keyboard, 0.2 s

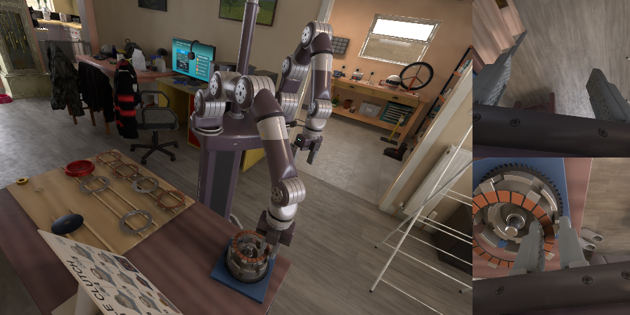R 176 543 406, 1 100 -1, 92 -1 -39, 21. L 325 427 738, 0 100 0, 89 0 46, 94. Base. Camera 665, 8 51 86, 99 -15 0

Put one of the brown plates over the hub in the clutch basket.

R> f15 x21
